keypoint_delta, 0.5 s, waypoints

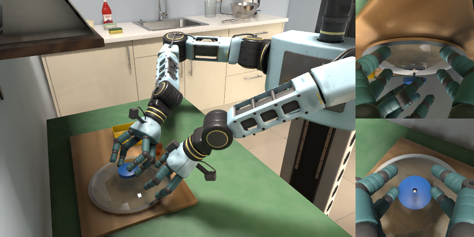R -144 430 540, -49 57 -66, -80 0 59, 43, tips 19 -30 131, 19 30 131, -19 31 132, -19 -31 132. L -59 464 522, -63 76 17, -25 0 -97, 64, tips 18 41 131, 19 -40 131, -19 -42 131, -19 41 131. Base. Camera 512, -1 48 88, 100 2 0

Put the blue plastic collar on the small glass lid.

R499514499497500504504500498t500500500i500500500m500478494r500522494 L499508501500499494503500503t500501500i500499500m500500500r500500500 B500500500
